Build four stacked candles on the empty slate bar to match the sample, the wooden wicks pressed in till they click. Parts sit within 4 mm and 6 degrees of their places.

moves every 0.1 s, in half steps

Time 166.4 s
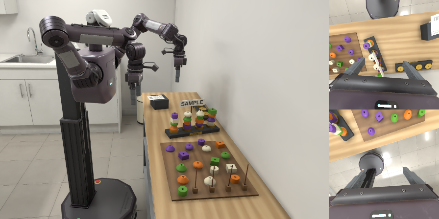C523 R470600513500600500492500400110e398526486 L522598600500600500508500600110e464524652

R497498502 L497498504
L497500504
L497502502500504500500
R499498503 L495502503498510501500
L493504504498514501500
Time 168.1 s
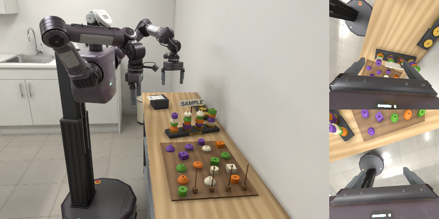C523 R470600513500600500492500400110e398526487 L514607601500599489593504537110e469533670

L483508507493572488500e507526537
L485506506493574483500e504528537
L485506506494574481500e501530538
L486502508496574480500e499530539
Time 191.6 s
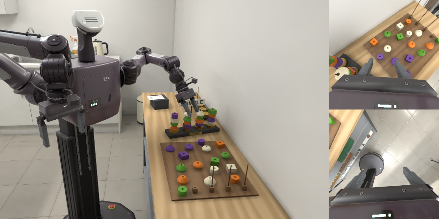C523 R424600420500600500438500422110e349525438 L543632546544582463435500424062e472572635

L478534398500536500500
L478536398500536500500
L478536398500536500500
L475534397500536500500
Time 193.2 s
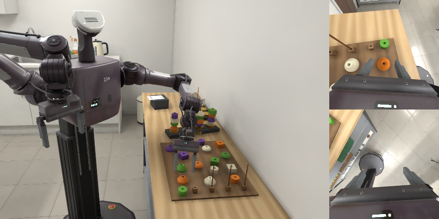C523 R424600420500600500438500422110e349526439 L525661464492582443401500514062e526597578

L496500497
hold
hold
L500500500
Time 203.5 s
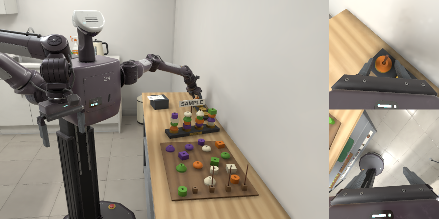C523 R424600421500600500438500422110e349525438 L569663698540582541571500430062e481581633

L484420472500502500500
L486406458500506500500e445468512
L487408441500508500500e446474510
L491418427500510500500e454480507
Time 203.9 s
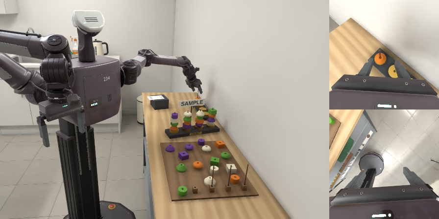C523 R424600421500600500438500422110e349525438 L567645689542582540569500427062e469575636

L497430417500514500500e463480504
L503444407500516500500e471486502
L505456399498516501500
L507466393497518499500
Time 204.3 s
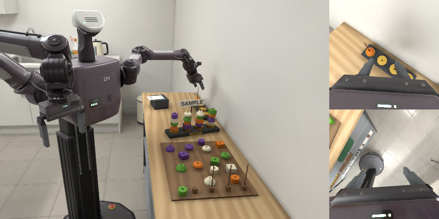C523 R424600421500600500438500422110e349525438 L567631669546582535560500420062e462571637

L508476390498520501500
L508482390500520500500
L511486388500520500500
L511488388498520501500e518506499
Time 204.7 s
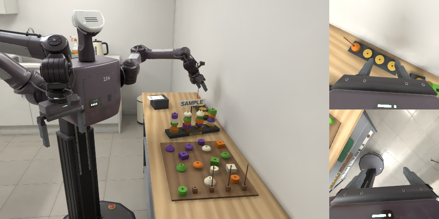C523 R424600421500600500438500422110e349525438 L569627645551582528548501412062e461570636

L511490388498520501500e522510499
L512488390500520500500e530506497
L512488390500520500500e532504496
L509488389498520501500e541492491
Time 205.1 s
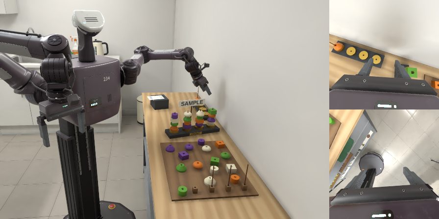C523 R424600421500600500438500422110e349525438 L572625621554582520534501406062e467571636

L509490389498518501500e540484489
L509494389500520500500
L511500388500520500500e551494485
L510506391499520498500e556498481
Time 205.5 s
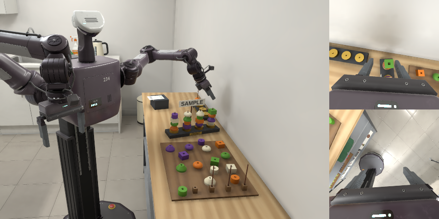C523 R424600420500600500438500422110e349525438 L575624596556582511519500402062e478569633

L509512392500520500500
L509518392500520500500
L510524394500518500500
L510530394499518498500
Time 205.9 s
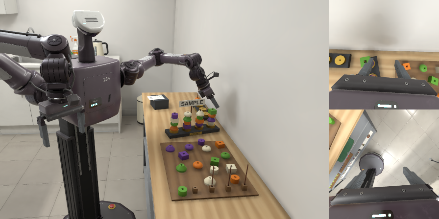C523 R424600421500600500438500422110e349526439 L577628572557582503505501400062e492573627

L509536397499518498500
L508540399500518500500
L507546402500518500500
L508552404500518500500
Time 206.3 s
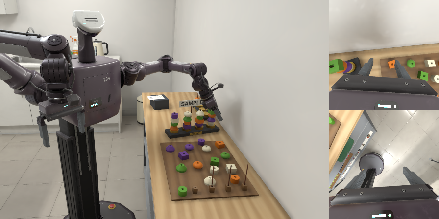C523 R424600420500600500438500422110e349526439 L580638550557582495491501400062e505582618

L507554407499518498500
L507556409499518498500
L507556409500516500500
L506556412500516500500e536536441
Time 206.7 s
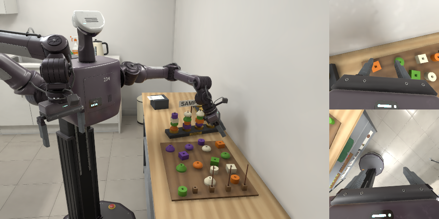C523 R424600421500600500438500422110e349526439 L582651529556582488478500402062e514591606

L505552415499516498500
L505540431499512498500
L502526458500508500500
L500512479
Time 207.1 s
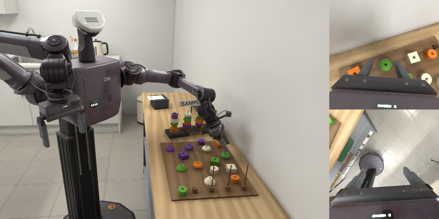C523 R424600420500600500438500422110e349526439 L583660514554582483469501405062e519597597

L498504492497502499500
L498500497
hold
hold
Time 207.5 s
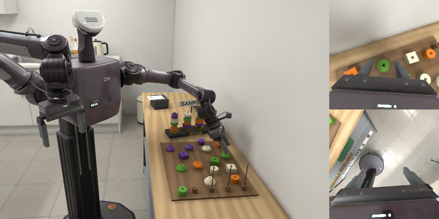C523 R424600421500600500438500422110e349526439 L583661513554582482468500405062e519597596

L497512499
L497528499
L496540500
L496542500
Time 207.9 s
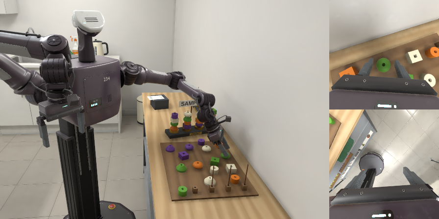C523 R424600420500600500438500422110e349526438 L583667513554582482468500405062e519599596

L497532499
L498520501
hold
hold
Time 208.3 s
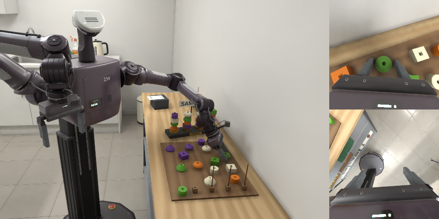C523 R424600420500600500438500422110e349526439 L583672513554582482468500405062e518601596

hold
L497498499
L497498499500500500460
L498498501500500500460
L498498501500500500460
hold
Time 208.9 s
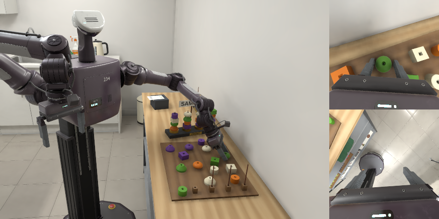C523 R424600420500600500438500422110e349526439 L583672513554582482468500405048e518601596

L498498501500500500460
L498498501502500499490
L498494501502500499490
L498478501500500500490
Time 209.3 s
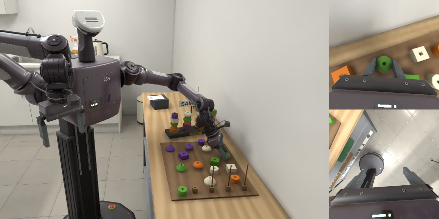C523 R424600420500600500438500422110e349526439 L583672513554582482468501405044e519601595

L497458504
L500432521500498500500
L502412540500494500500
L500414562500490500500
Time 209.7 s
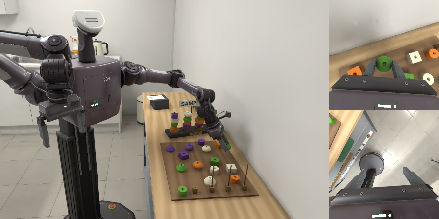C523 R424600420500600500438500422110e349526439 L583659517555582483470500405044e518596599

L503424579500490500500
L505436591500488500500
L504448598500486500500
L505458603500486500500
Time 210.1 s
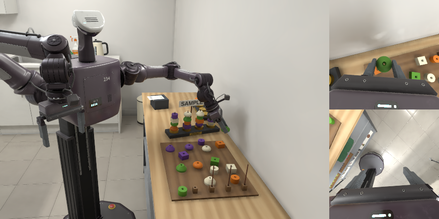C523 R424600421500600500438500422110e349526438 L585645536556582488479500402044e511587611

L504462605500486500500
L505468607500484500500
L503472608500484500500
L503472608500484500500
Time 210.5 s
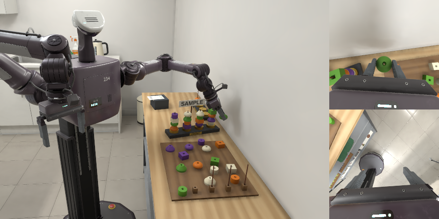C523 R424600421500600500438500422110e349525438 L586638560557582494491500400044e500578622

L503472608500486500500e453472531
L503474608500486500500
L504472605500484500500
L503472608502484499500
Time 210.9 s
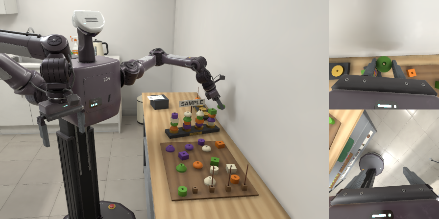C523 R424600421500600500438500422110e349526439 L588632584557582501502500400044e489571628

L503472608502486499500
L500474607500484500500
L496478608500484500500e467488511
L492480610500484500500e469492510
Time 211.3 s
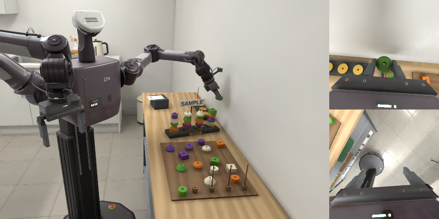C523 R424600421500600500438500422110e349525438 L589627608557582508514500401044e481567631

L488482610500484500500e473492508
L482486608502484499500
L476490609502484499500
L471496608500484500500
